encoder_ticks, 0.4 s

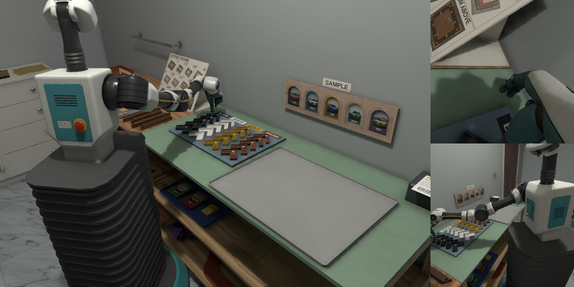R joints 64 7 34 13 -52 -15, 749 -290 40, 8 1 -100, 99 10 8, 83, tips 15 -2 125, 24 95 125, 6 96 125, -10 40 66, -22 39 60. Torso joints 268. Base. Camera -942 -692 754, 86 21 -47, 20 -98 -6
2781,2128,2440,2199,1451,1882,83,15,-2,125,24,95,125,6,96,125,-10,40,66,-22,39,60,268,0,0,2048

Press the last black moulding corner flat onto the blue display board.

2709,2158,2596,2226,1375,1887,81,15,-1,125,24,96,125,6,96,125,-10,40,66,-21,39,60,267,0,0,2048
